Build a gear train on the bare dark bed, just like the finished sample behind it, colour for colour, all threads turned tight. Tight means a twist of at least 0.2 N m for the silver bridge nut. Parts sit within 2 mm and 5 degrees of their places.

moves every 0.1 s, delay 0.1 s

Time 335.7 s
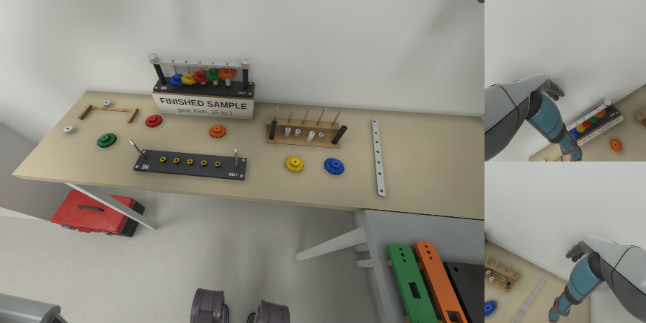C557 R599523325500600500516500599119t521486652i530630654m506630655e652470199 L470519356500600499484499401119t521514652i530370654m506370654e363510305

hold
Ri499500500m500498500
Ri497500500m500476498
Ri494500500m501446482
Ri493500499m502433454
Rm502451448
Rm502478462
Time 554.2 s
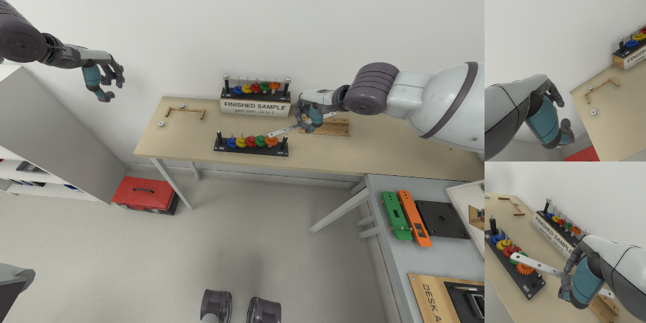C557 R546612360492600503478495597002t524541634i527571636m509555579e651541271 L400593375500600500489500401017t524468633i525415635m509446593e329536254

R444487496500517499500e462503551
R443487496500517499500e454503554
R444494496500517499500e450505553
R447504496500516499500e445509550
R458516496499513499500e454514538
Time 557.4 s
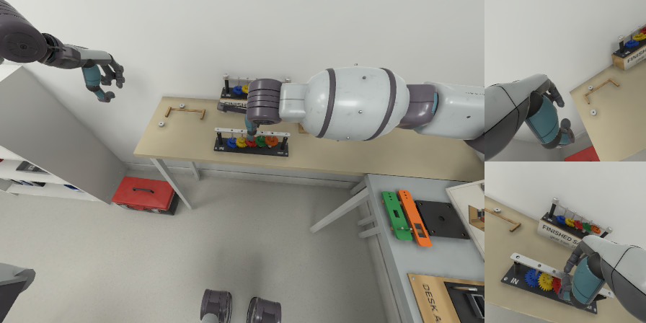C557 R508621358491600499521502598002t524541634i527571636m509555579e620554302 L400593375500600500489500401017t524468633i525415635m509446593e329536254

R500504500
hold
hold
hold
R500500500
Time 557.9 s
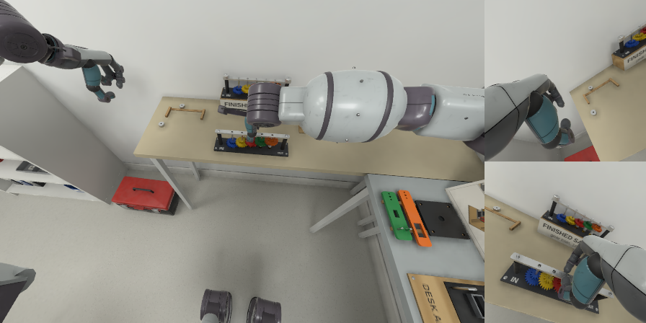C557 R509623358491600500521502598002t524541634i527571636m509555579e620554302 L400593375500600500489500401017t524468633i525415635m509446593e329536254

hold
R500502500499500500500
R500504501
R500505501
R500504500
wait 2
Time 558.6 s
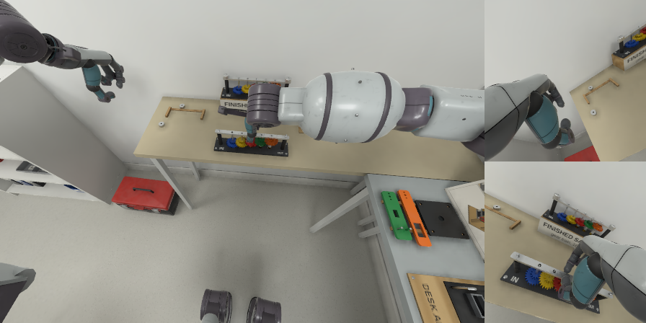C557 R509624358490600499521503598002t524541634i527571636m509555579e620555302 L400593375500600500489500401017t524468633i525415635m509446593e329536255

R500503501
R500502502
R500501502
R499501501
hold
R498501500
R499501499
hold
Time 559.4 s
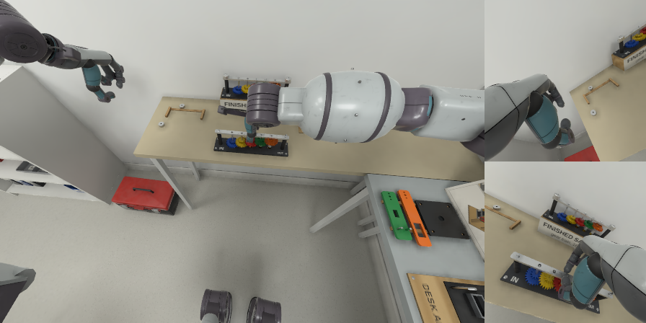C557 R508624358490600499521503598002t524541634i527571636m509555579e619555302 L400593375500600500489500401017t524468633i525415635m509446593e329536254

R500501499
R501500499
hold
R502500500
hold
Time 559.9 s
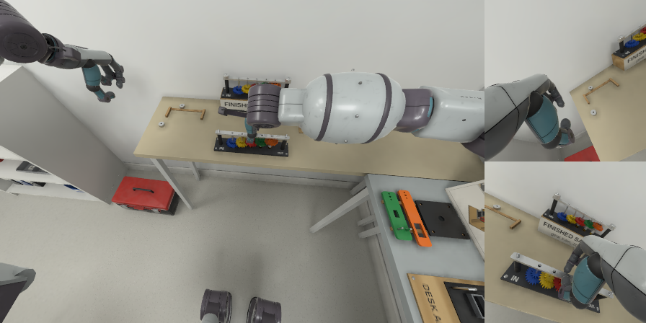C557 R509624358490600499521503598002t524541634i527571636m509555579e620555302 L400593375500600500489500401017t524468633i525415635m509446593e329536254

R501500501
R501500502
hold
R500500501
R499500500
hold
Rt503512494m500500499
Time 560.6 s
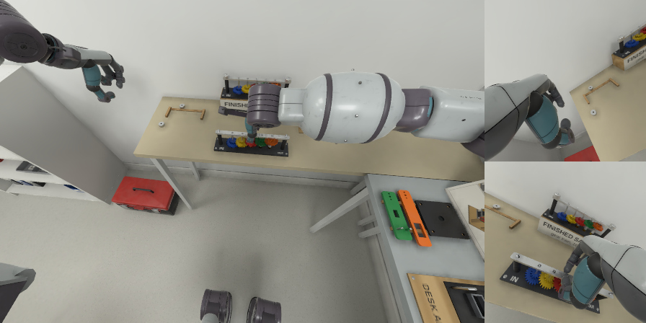C557 R509624358491600499521503598002t524541634i527571636m509555579e620555302 L400593375500600500489500401017t524468633i525415635m509446593e329536254

hold
hold
R500501500
R500502500499500499500
hold
hold
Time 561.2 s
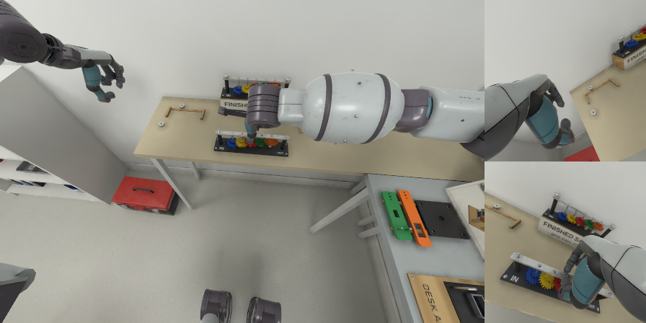C557 R509624358491600498521504598002t524541634i527571636m509555579e619555302 L400593375500600500489500401017t524468633i525415635m509446593e329536254

Rt502509496i501493496 L507510510500511501500t500501500i500499500
Rt501503499i501497499 L515521520500522501500
R500502501t500499500i500501500 L522530529501530501500
L523532532501534501500e513522535
R500500501t500498500 L524534533502536501500e517523540
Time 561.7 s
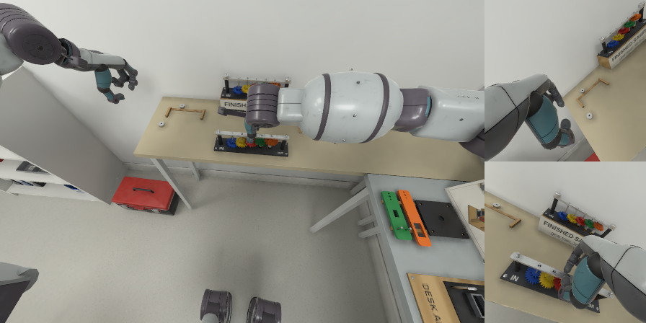C557 R509625358491600498521504598002t524541634i527571636m509555579e619556302 L407602383499600501457501410019t524469633i525414635m509446593e333544266

R501497500i500502500 L524533533502536501500e521525543
R507488500t500496500i499504500e506490498 L524534532502536501500e526529546
R516479499t500494499i499508499m500499506e515484493 L524533532502536501500e532531548
R531476499t500496499i499507499m500500507e527482482 L524533532502536501500e537532550
R545480497500499499500t500499500m500500507e537484472 L524533532502536500500e544531552
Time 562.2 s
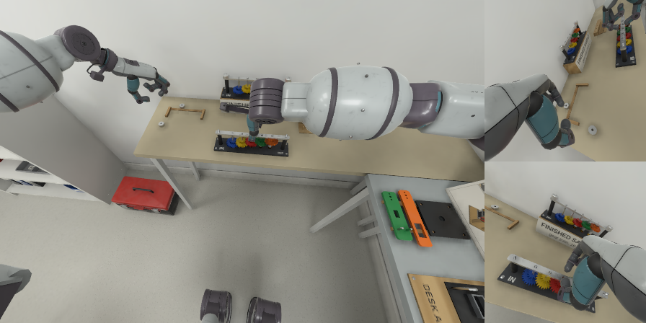C557 R513619358492600498521504598010t524536633i526577636m509555581e625550299 L419619400500600505411502454019t524469633i525414635m509446593e348559290

R554484497500498499500t500501500m500500508e542485465 L525533532502536500500e551529553
R555487496500498499500e541486461 L524532531502535500500e556524553
R555488496m500500506e539487459 L521528527502530501500
R554488497500499499500m500500503e536487458 L516522522502524501500
R554487496500498499500e534488456 L508512512501514501500
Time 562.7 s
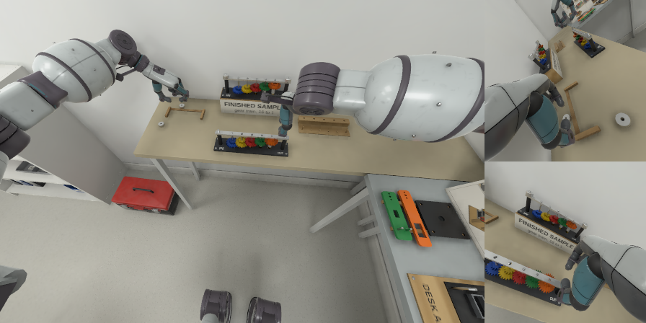C557 R540611356493600498519503598012t524536633i526580635m509555592e645543278 L431635415506600507401505512019t524469633i525414635m509446593e374570314

R554487496500498499500e531489455 L502503504
R555487496500499499500e529489454
R554487496500499499500
R555488496500499498500
R555487497
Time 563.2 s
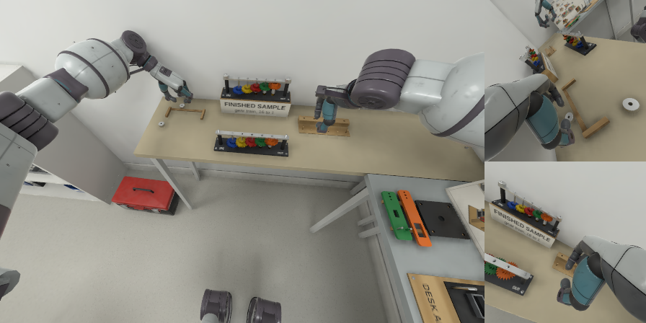C557 R571604354496600499515502599011t524536633i526580635m509554593e659538255 L433637417506600508402504520019t524469633i525414635m509446593e377570316

R555488497501499499500e517492456
R555488497501498499500e514492458
R554487496e512494459
R554487496500499499500e510497461
R553489496500499498500e509496463
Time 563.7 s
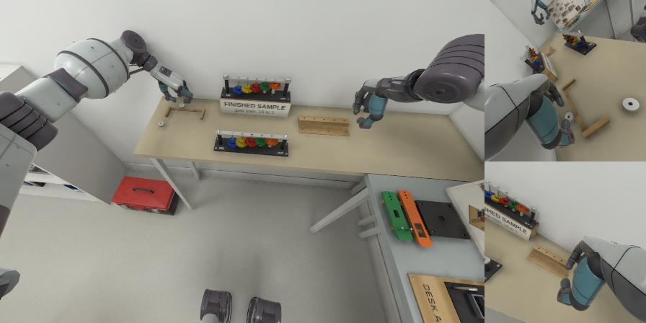C557 R596598352498600499513501599011t524536633i526580635m509554593e667535233 L433637417506600508402504520019t524469633i525414635m509446593e377570316

R551490497500499498500
R542490498500499499500
R533491499
R518496499
R506499500
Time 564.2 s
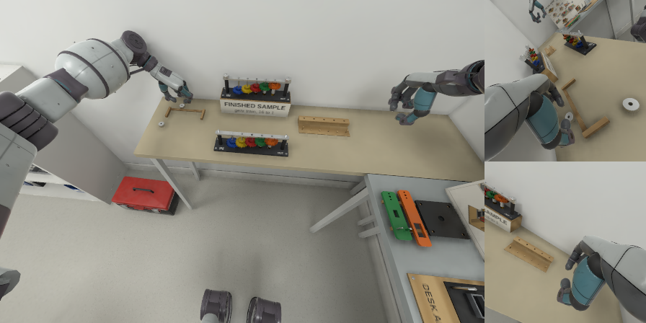C557 R618593351499600499511501599011t524536633i526580635m509554593e669535221 L433637417506600508402504520019t524469633i525414635m509446593e377570316

R500500500
R500500500501500499500
hold
R500500500500500500500
R500500500
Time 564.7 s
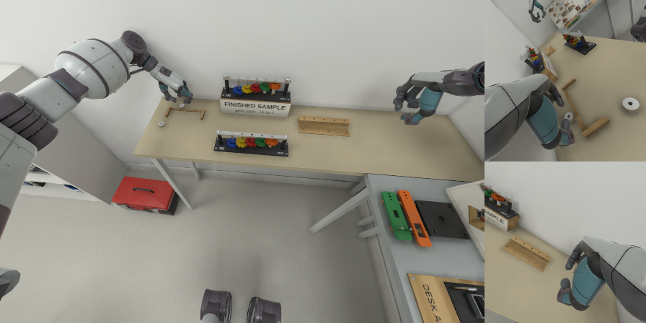C557 R619593351500600500511500599011t524536633i526580635m509554593e669535221 L433637417506600508402504520019t524469633i525414635m509446593e377570316

hold
L500502501
L500510502
L501518502
L500520501500500501500
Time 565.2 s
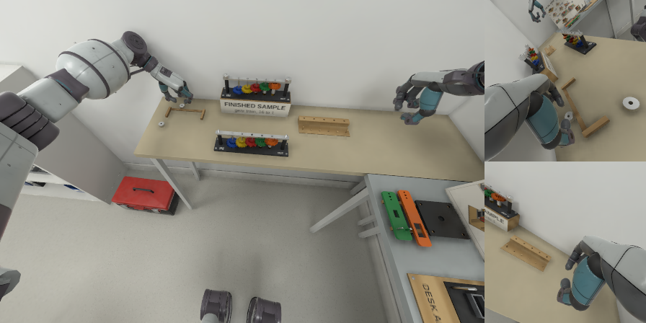C557 R619593351500600500511500599011t524536633i526580635m509554593e669535221 L433639417506600508402504520019t524469633i525414635m509446593e379572317

L500515501
L500508501
hold
Li500500501
L500501500
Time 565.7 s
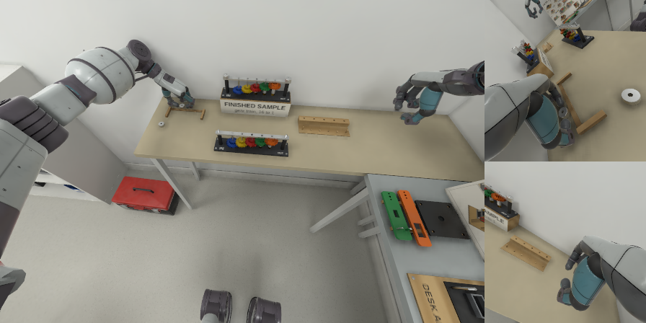C557 R619593351500600500511500599011t524536633i526580635m509554593e669535221 L433645418505600508402503520019t524469633i526415635m509446593e380574317

hold
L500502500
L500503500
hold
Li499499501
hold
Li499499502
Lt500498500i500501501
L499502500t500495500i500504501
L499502500i500505500
hold
Lt500498500i501504500
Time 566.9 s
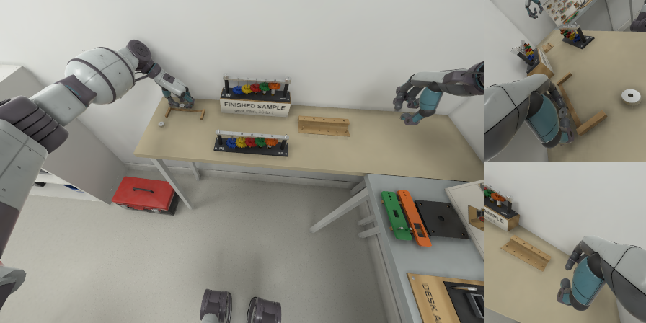C557 R619593351500600500511500599011t524536633i526580635m509554593e669535221 L433645418505600508402503520011t524465633i526420635m509446593e380574317

Li500504501
Lt500499500i500504501
Lt500501500i500500501
Lt500498499i500502499m500500498
Lt501494497i501505497m500501496
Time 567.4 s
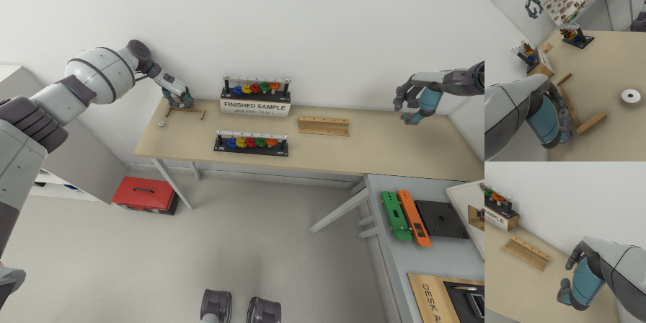C557 R619593351500600500511500599011t524536633i526580635m509554593e669535221 L433644418505600508402503520010t524465633i526422635m509446592e380574317

L500501500t501493497i501506497
L500496500t501492498i501507498m500500496
L501491500m500500496
L506484497500499500500i501507498m500500496
L513481492500497500500i501508497m500500496
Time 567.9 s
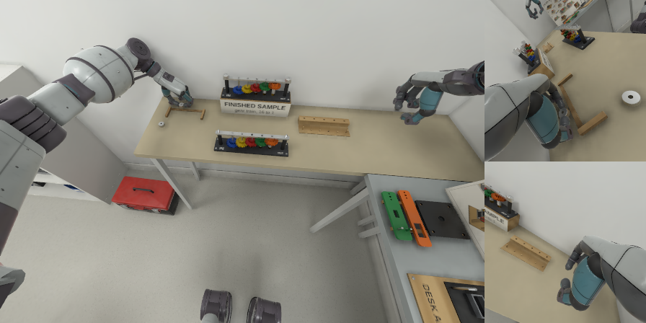C557 R619593351500600500511500599011t524536633i526580635m509554593e669535221 L434641417505600508402503519007t524463633i526423635m509446586e379573316

L525479486500494500500m500500496e482493489
L535480479500491499500e479494486
L544481475500489499500t501492497m500500496e479495485
L547482473500488499500e483496487
L549483472500488499500e487496490
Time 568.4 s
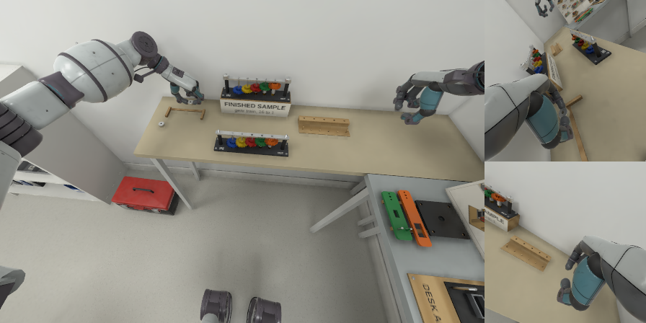C557 R619593351500600500511500599011t524536633i526580635m509554593e669535221 L454630405502600508400502501007t524463633i526423635m509446580e370570310

L549482473500488499500m500498499e490495492
L548483472500488499500e493495496
L549483472500488498500e497495499
L548483472500488498500
L548483472500488499500
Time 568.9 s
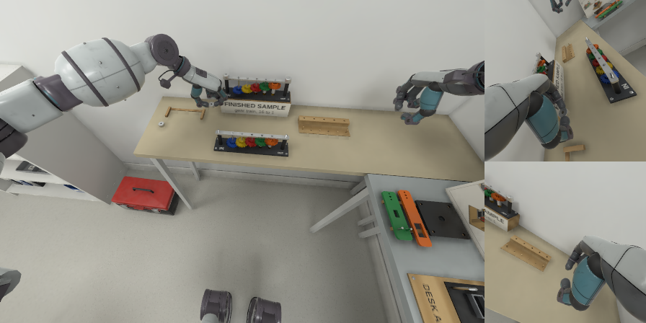C557 R619593351500600500511500599011t524536633i526580635m509554593e669535221 L479622390501600509402503479008t524463633i526423635m509444579e367567309

L548484473500488499500
L549483473500488499500
L549483472500488499500e515498514
L549483472500488499500e519499516
L549483473500488499500e524502518
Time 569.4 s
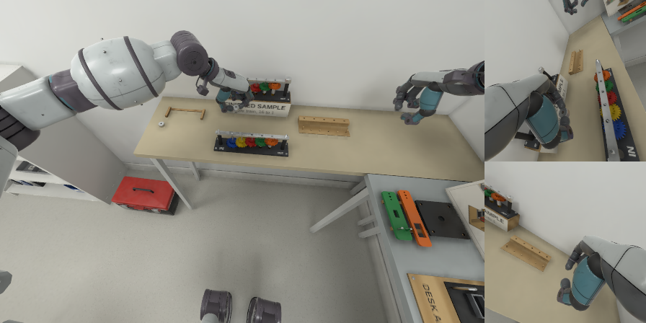C557 R619593351500600500511500599011t524536633i526580635m509554593e669535221 L501614377500600509408503460008t524463633i526423635m509444579e374566315

L548483473500488500500e529504520
L548484472500488500500e534505522
L549484472500488500500e539505523
L549487472500488500500e544507523
L548492473500488500500e547508521
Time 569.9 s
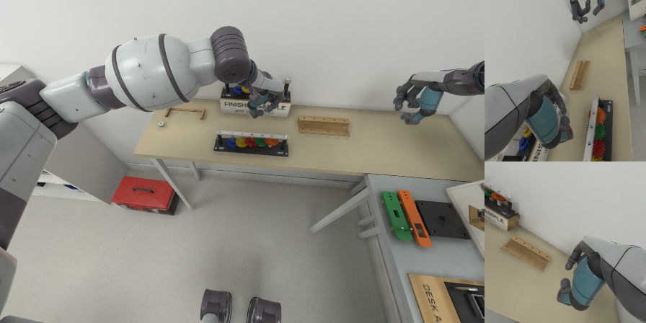C557 R619593351500600500511500599011t524536633i526580635m509554593e669535221 L526605363498600508419503441008t524463633i526423635m509444579e393569326

L542511476500489500500e543516514
L533527482501491500500e535521507
L519536489501495500500
L508531495
L501519498
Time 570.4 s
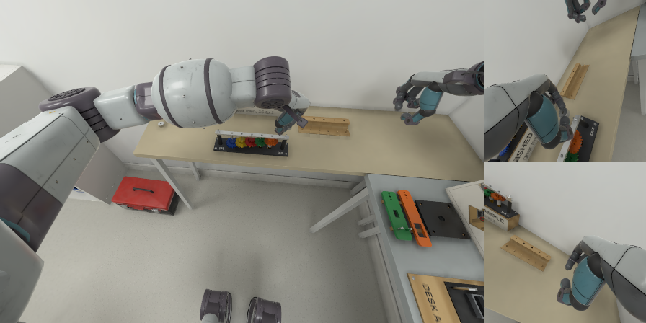C557 R619593351500600500511500599011t524536633i526580635m509554593e669535221 L540618355497600508428503431008t524463633i526423635m509444579e407578329

L500508499500500500500
hold
hold
L500504500
L500508500
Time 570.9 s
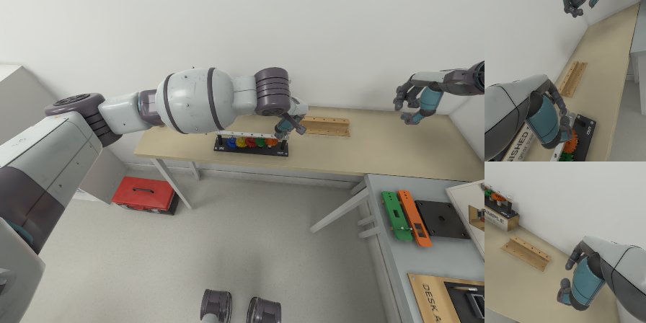C557 R619593351500600500511500599011t524536633i526580635m509554593e669535221 L540619354497600508428503431008t524463633i526423635m509444579e407579329

L500510500
L501509500
hold
hold
L500500500
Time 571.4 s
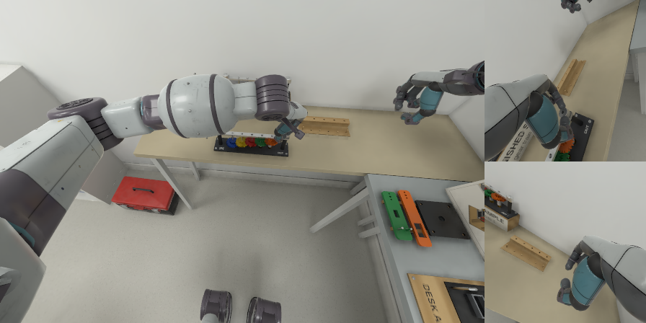C557 R619593351500600500511500599011t524536633i526580635m509554593e669535221 L540623354497600508428503431008t524463633i526424635m509444579e407581328

hold
L500501500
L500504500
L500507500
L500506500
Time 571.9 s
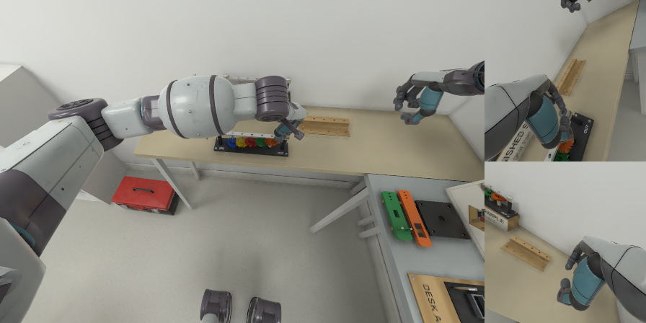C557 R619593351500600500511500599011t524536633i526580635m509554593e669535221 L540624354497600508428503431008t524463633i526424635m509444579e407582327

hold
hold
R490503501500486500500t500498500i499502500 Lt501494498i501506498
R479506501500473500500t500495500i499505500 Lt500498499i500502499
R474508501500466500500e499498508 Lt500501500i500499500
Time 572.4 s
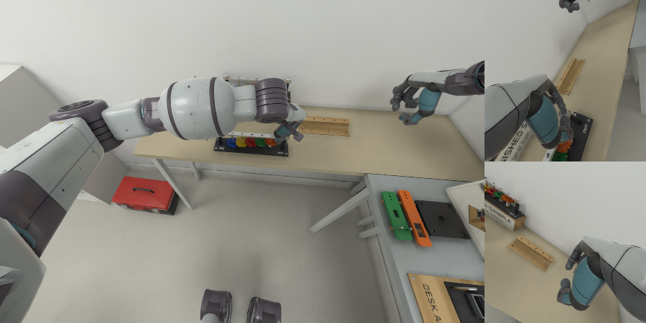C557 R615594351500600500493500600014t524534633i526582635m509554593e669535222 L540625354497600508428503431009t524463633i526424635m509444579e407583327

R475508502500466501500 Le500497501
R475507502500466501500 Lt500501500i500499500
R474508502500466501500 L500497501t500501500i500499500
R474509501500465501500 L499486501t500503500i499497500
R474508502500465501500 L495473501t500507501i499492500m500501504
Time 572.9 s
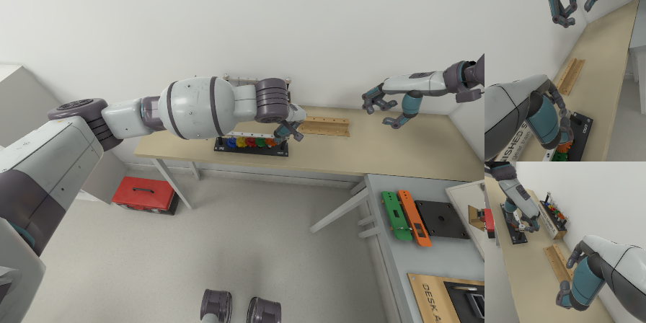C557 R600599351501600500432500573019t524531633i525585636m509554593e667535230 L540621355497600508428503431013t524466633i526420635m509444579e407581328

R474507502500466501500 L479471503500497500500t500506500i499493500m500500507
R473508501499466501500 L460477505499494500500t500502500m500500507e467484493
R472508501499466501500 L448484507499493500500i500499500m500500507e456485486
R472508501499465500500 L445488508499493499500m500501506e452486481
R473508502499465500500 L445491507498492499500m500501506e454488478
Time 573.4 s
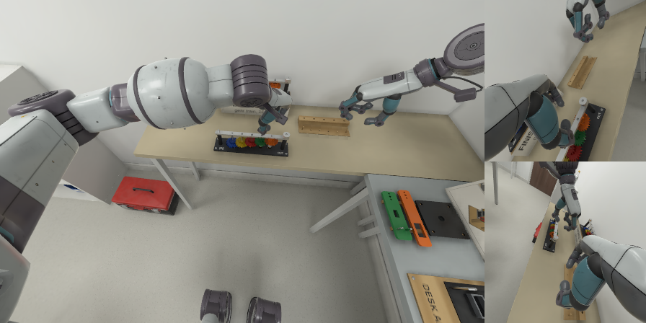C557 R588602352500600501404500527019t524531633i525585636m509554593e662539247 L521612357497600508434504425019t524470633i525414635m509445589e391574323

R473508501499465500500 L446493507498492500500e455488477
R473508501499466500500 L446492508499492500500e457486475
R473508501499466500500 L446492508499492500500e458485473
R473507501499466500500 L445491508499492500500e459484471
R472508501499465499500 L445492507499492500500e460484469
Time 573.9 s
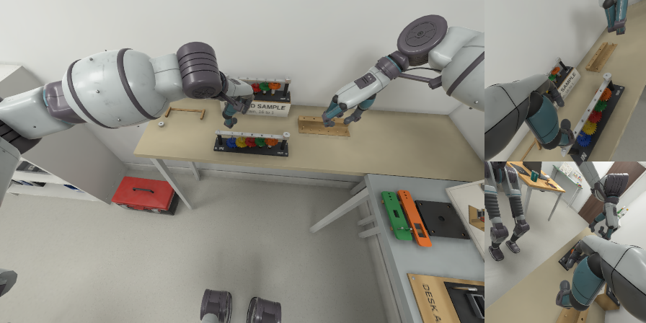C557 R573606352499600501408500461019t524531633i525585636m509554593e652543268 L490607362497600505447502415019t524469633i525414635m509446593e368566310

R473508501499465499500 L445491507499492500500e462483468
R473508502500465499500 L446491507499492499500e464482466
R473508501500466499500 L445492507499493500500e466481465
R473508501499466499500 L445491508499493500500e469480465
R473508501499465499500 L445491508499492500500e471480465
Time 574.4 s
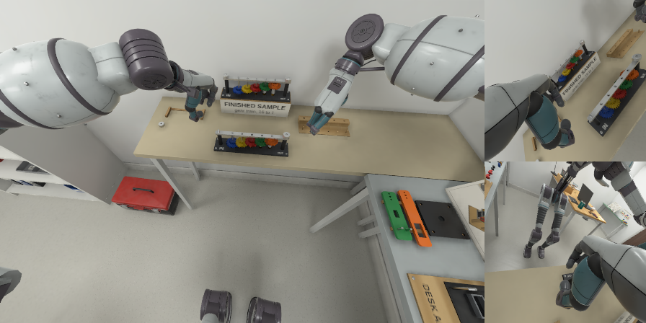C557 R560610353499600500447500415019t524531633i525585636m509554593e637545288 L462603366497600503459502409019t524469633i525414635m509446593e349557292

R473508501500465499500 L446492507499492499500
R473507501500465499500e465499531 L445492507499492499500
R473507500500465499500e464489531 L445491507499492499500
R472507501500465499500e462473531 L445491507499492499500
R473507501500466499500e462471528 L445492507500492499500
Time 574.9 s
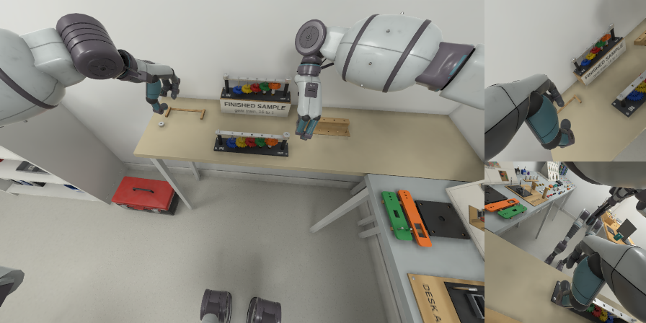C557 R546614354499600500506500400019t524531633i525585636m509554593e619541304 L434598370499600501472500404019t524469633i525414635m509446593e337547274

R474506501500467499500e463472524 L445491508500492500500
R477506500500470499500e466477520 L446492507499492500500
R486504500500481500500e479486512 L448492507499492499500
R495501501500492500500 L450492507500493499500
L458493506500494500500
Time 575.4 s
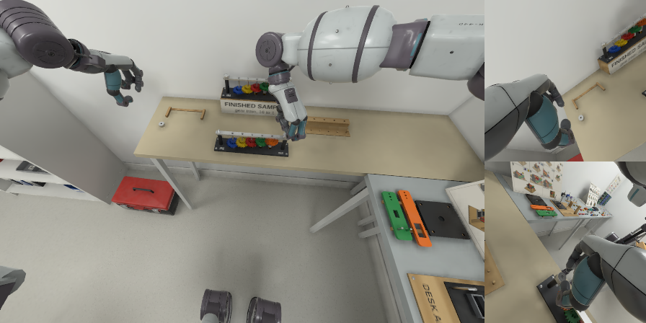C557 R539616354500600500540500409019t524531633i525585636m509554593e607532312 L409595373500600500485500401019t524469633i525414635m509446593e331539259

L468494504500495500500
L482497502
hold
hold
hold
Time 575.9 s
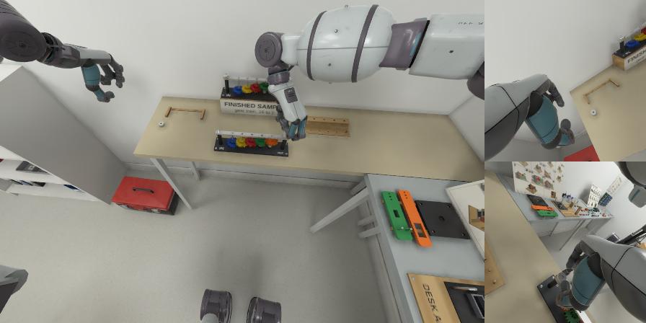C557 R539616354500600500541500409019t524531633i525585636m509554593e607532312 L400593375500600500489500401019t524469633i525414635m509446593e329536254

hold
hold
R501507500t500501500i500499499
R502514500t500503500i500496499m500500498
R502517500t500501500i500499500m499500500
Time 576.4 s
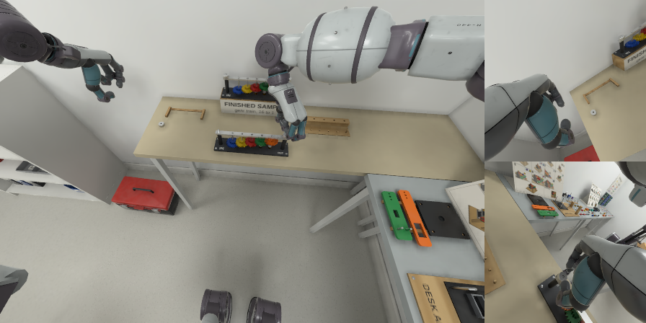C557 R539619354500600500541500409017t524532633i525584635m509554593e607534313 L400593375500600500489500401019t524469633i525414635m509446593e329536255

R501513501t500502499i500498499m500500499
R500507500t500499500i500501500m500500501
hold
Rt500499501
hold
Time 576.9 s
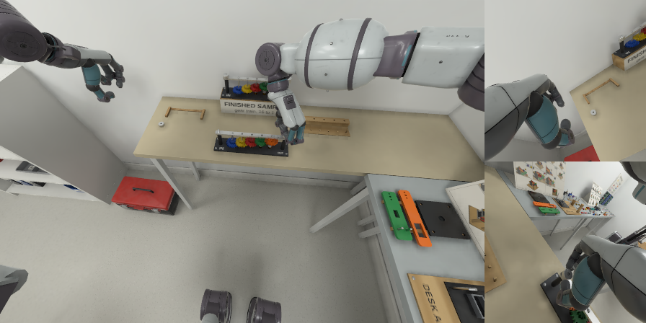C557 R539622354500600500540500409017t524532633i526584635m508554593e606536313 L400593375500600500489500401019t524469633i525414635m509446593e329536255

L500503501500499500500
L504514504500496500500
L508528507500492500500
L512541509501489500500
L513548511502487501500
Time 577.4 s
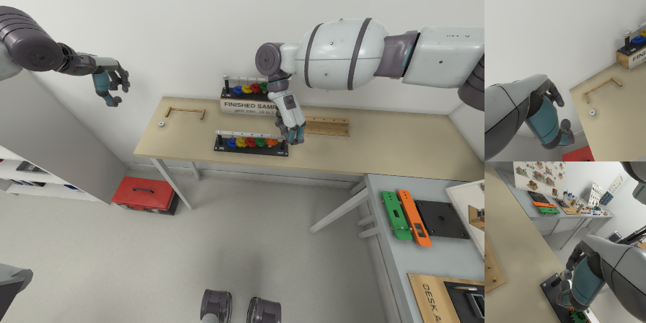C557 R539622354500600500540500409017t524532634i526584635m508554593e606536313 L403603377500600500499500400019t524469633i525414635m509446593e331540259

L514551512502486501500
L515551512501485500500e513525529
L515551511501486500500e514525528
L514547511502487501500
L511541509502488501500
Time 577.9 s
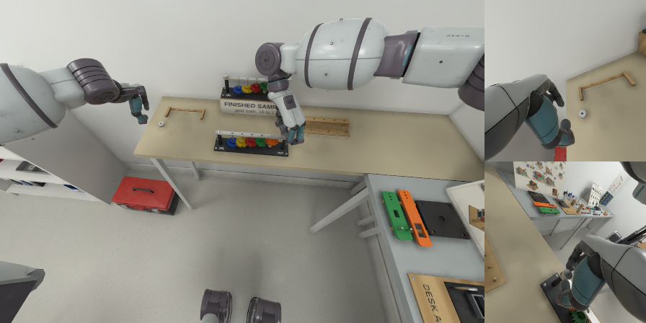C557 R539622354500600500540500409017t524532634i526584635m508554593e606536313 L410629383500600502523502403019t524469633i525414635m509446593e337553273

L509531507501491501500
L505517504501495501500
L503506501
hold
hold
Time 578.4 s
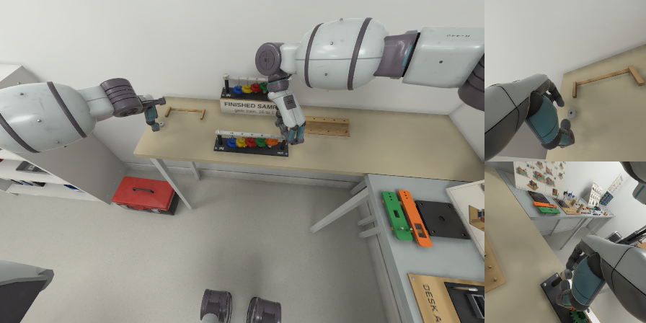C557 R539622354500600500540500409017t524532634i526584635m508554593e606536313 L413637385499600503532503405019t524469633i525414635m509446593e341559277

L503509504
L506517508
L506520506
L503515503
L500508500
